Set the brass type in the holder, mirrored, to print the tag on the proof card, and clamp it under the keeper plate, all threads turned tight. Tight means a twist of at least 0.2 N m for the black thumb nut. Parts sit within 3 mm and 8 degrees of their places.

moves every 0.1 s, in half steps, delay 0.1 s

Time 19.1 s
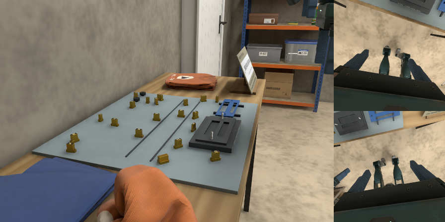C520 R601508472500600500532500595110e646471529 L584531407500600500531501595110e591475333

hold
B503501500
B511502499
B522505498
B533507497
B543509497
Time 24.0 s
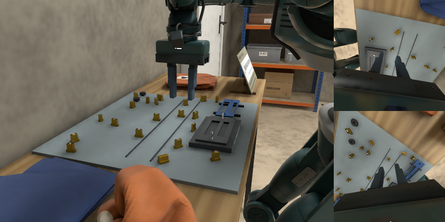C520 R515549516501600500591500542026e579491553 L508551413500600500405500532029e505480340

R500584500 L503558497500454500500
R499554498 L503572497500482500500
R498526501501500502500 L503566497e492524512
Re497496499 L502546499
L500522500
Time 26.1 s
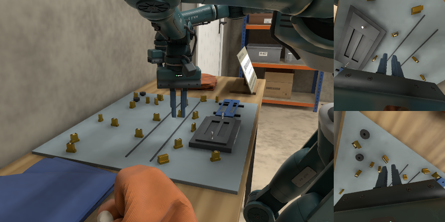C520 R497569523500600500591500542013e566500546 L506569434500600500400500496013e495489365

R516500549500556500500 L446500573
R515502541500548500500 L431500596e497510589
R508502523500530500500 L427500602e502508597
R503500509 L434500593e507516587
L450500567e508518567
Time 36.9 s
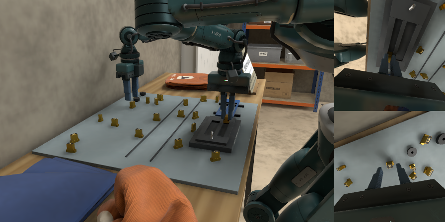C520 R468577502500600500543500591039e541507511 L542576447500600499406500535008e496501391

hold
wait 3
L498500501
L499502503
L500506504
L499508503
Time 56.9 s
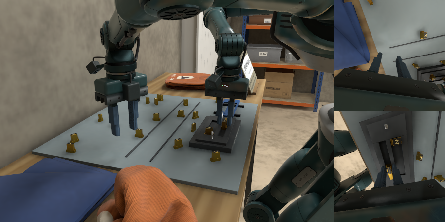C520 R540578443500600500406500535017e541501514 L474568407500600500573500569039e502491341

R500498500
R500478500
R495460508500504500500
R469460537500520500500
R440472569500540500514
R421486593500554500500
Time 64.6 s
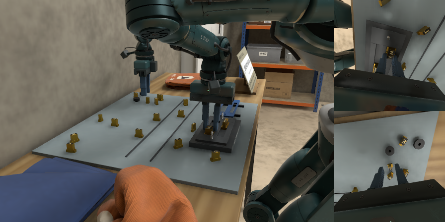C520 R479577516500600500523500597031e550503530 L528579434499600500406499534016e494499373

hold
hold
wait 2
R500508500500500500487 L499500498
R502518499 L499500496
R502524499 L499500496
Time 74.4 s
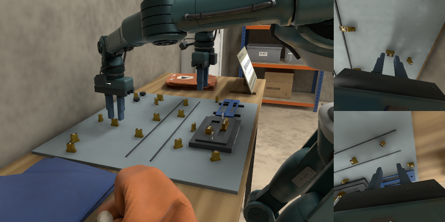C520 R531569503500600500543500590040e582494555 L460581459500600500410500544026e498506398

hold
L500502500500500500487
hold
hold
hold
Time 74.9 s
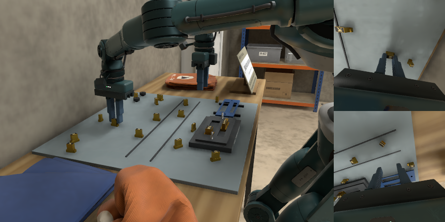C520 R531569503500600500543500590040e582494554 L459583459500600500410500544016e499507399

hold
L500500500500500500495
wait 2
L500478500
L506452500
L533430490500498500500
L567428479500496500500
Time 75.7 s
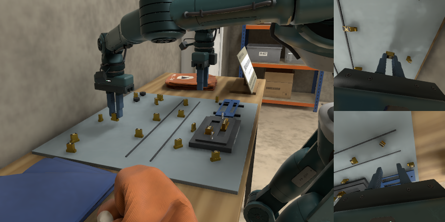C520 R531569503500600500543500590040e582494554 L461577459499600500410499544016e498504397

L599450468500494500500
L620478460499494498500
L630496458499494496500
L630500458499494498500
Re498500501 L630502458499494498500e499486464
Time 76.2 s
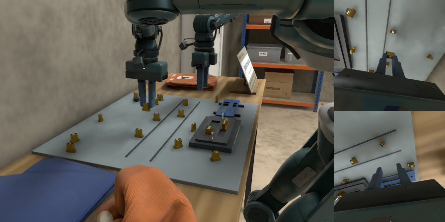C520 R531569503500600500543500590040e582494555 L488568451499600501408499539016e494494379

L630500458499494498500e501484474
L630502458499494498500
L626506460499494498500
L613516465
L593530470499496498500
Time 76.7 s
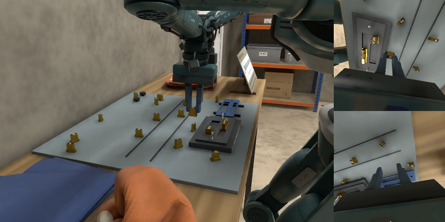C520 R531568503500600500543500590040e582495555 L520568440499600501406499535016e494492373

L556538484
L521536494
L502524499
hold
L498500501
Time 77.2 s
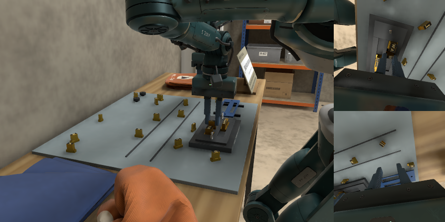C520 R531569503500600500543500590040e582495555 L530576437499600501406499533016e494498376

hold
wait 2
L499500498
L497502497500502500500
L496504495
L497508497
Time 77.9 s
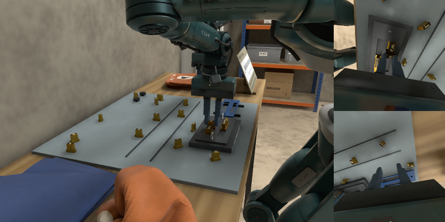C520 R531569503500600500543500590040e582495555 L529576437499600501406499534016e494498375

L500510500
L500510500
L500510500
L500510500
L500510500
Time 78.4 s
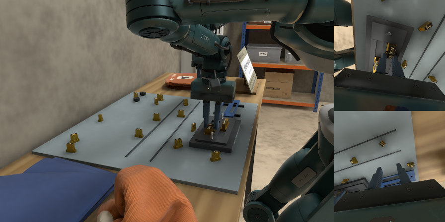C520 R531569503500600500543500590040e582495555 L529579437499600501406499534016e494499375

L500500500
hold
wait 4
L499500498
hold
L499500496
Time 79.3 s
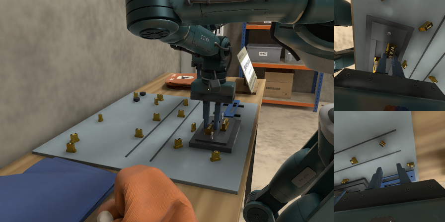C520 R531569503500600500543500590040e582495555 L529579436499600501406499534016e494499375

L499500498500500500510
L499500498500500500509
hold
hold
R503500501 L500496500
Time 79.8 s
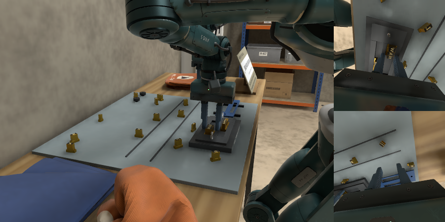C520 R531569503500600500543500590040e582495555 L529579436499600501406499534025e494499374

R510500511 L500478500
R524500525 L498460501500498500500
R547504547 L481452501500488500500
R563510562 L458454496498472501514
R558524559 L419470494498450501500
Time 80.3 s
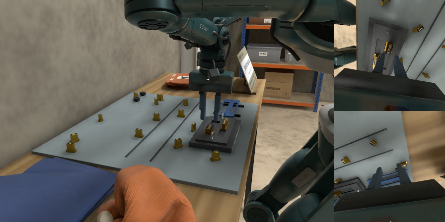C520 R538569510500600500543500590040e589495557 L526571436499600501404499529025e494496372

R544538543 L388486492500432500500
R524540523 L373498492500422500500
R509530507 L373500492500422500500e505498473
R501516502 L384500492500428500500e503498484
L399500493500438500500e502502493
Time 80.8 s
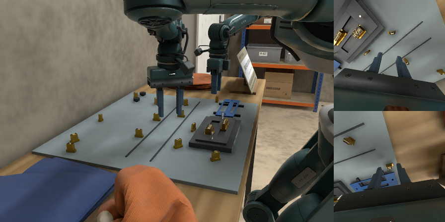C520 R546577517500600500543500590040e603498560 L498568434500600500405499467039e495494362

Re495494498 L428500495500454500500e502500499
L456502495501472502500
L478498499501486502500
hold
hold
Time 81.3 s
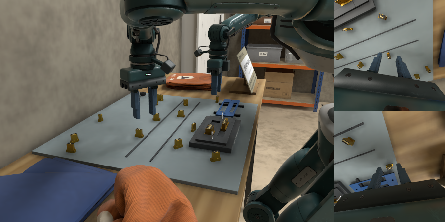C520 R546577517500600500543500590040e602498560 L484568433500600500420500440039e496494361

hold
L500500500
R500502500500500500486
R497510499500498500500
R497518497500494500500
R497522499500492500500
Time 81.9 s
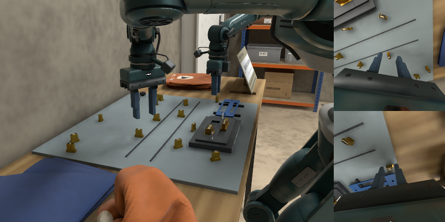C520 R546579517500600500542500591026e602498560 L484568433500600500420500440039e496494361

R497522499500492500500
R500518500
R500512500500498500500
R500506500
R500502500500498500486
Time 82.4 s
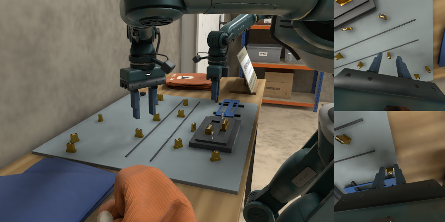C520 R545583517500600500538500592026e600500560 L484568433500600500420500441039e496494361

hold
R500500500500500500500
hold
hold
R500500500500500500495
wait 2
R500472500
R500446494500504500500
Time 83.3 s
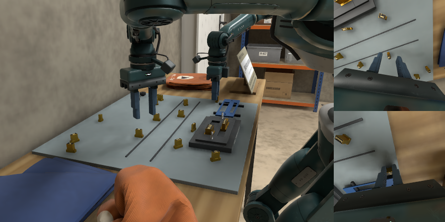C520 R546583517500600500538500593016e600500560 L484568433500600500420500441039e496494361

R495432470500522500500
R488436438500542500500
R480456401500562500500
R477480374500574500500e381498465
R478496359499580498500e360506443
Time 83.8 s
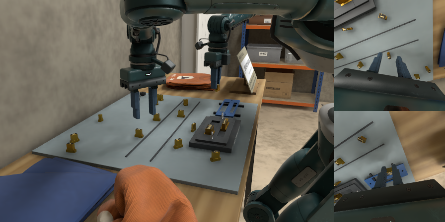C520 R543569505500600500561500579016e593496558 L484568433500600500420500441039e496494361

R474498356499582498500e360514428
R474500356498582501500e370520414
R475502358498582501500
R474500356498584501500
R474502360498582501500
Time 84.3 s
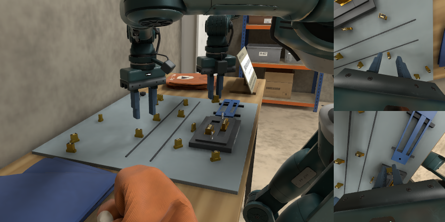C520 R536568469500600500598499520016e558500539 L484568433500600500420500441039e496494361

R478512376500570500500
R482522404500554500500
R490534444499532503500
R496538478
R499526498498502501500
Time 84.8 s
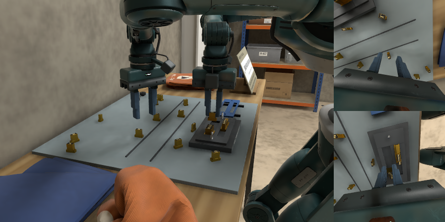C520 R531573441500600500594500466016e542508514 L484568433500600500420500441039e496494361

R499510503
hold
hold
R500500500
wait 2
R499500498
R499502496
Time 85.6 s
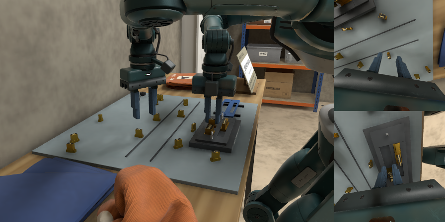C520 R531576441500600500594500465016e542510514 L484568433500600500420500441039e496494361

R499504496
R499508498
R500510500
R500510500
R500510500
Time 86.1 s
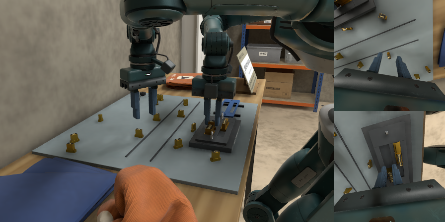C520 R531578440500600500594500465016e542510513 L484568433500600500420500441039e496494361

R500512500
R500512500
R500510500
R500500500
hold
hold
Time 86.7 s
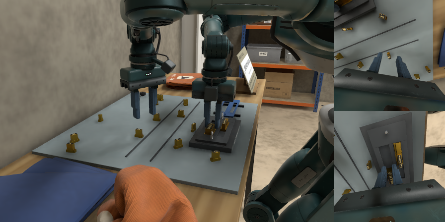C520 R531579440500600500594500465016e542511513 L484568433500600500420500441039e496494361

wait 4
R499500498
hold
R499500498500500500510
R500500500500500500509
hold
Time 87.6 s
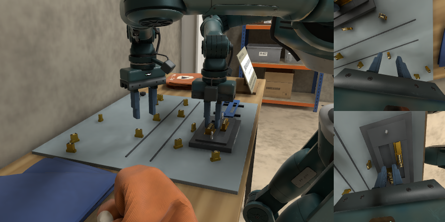C520 R531579440500600500594500465019e542511513 L484568433500600500420500441039e496494361

hold
R498496501
R498478501
R499460503500498500500
R497460510500480500500
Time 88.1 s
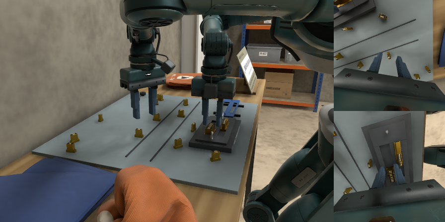C520 R530576440500600500594500465025e542511513 L484568433500600500420500441039e496494361

R493472522500456500514
R488484536500430500500
R483490547500410500500
R481496552500400500500
R482498554500396500500
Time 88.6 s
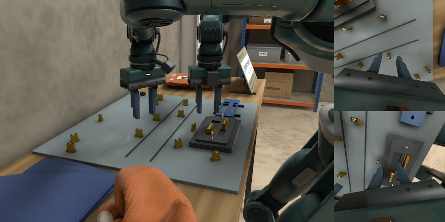C520 R528571448500600500598500519039e544504519 L484568433500600500420500441039e496494361

R482500554500396500500
R482500554501396502500
R481500552501396502500
R481500552500396500500
R480500554500398500500
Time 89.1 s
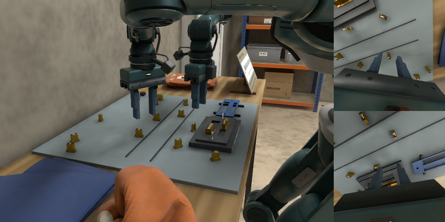C520 R523570462500600500544500590039e550500529 L484568433500600500420500441039e496494361

R480500554500398500500
R482500554501396502500e523482528
R483500551501400502500
R484500542500414500500
R488502532502434499500
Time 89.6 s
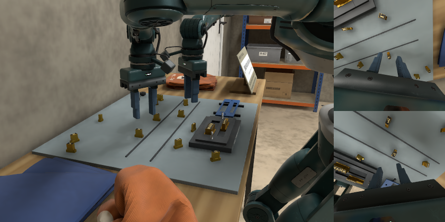C520 R518570476500600500457500590039e556497537 L484568433500600500420500441039e496494361

R492500520502464499500
R498500507500486500500
R500500500
hold
B501500500
B509500500
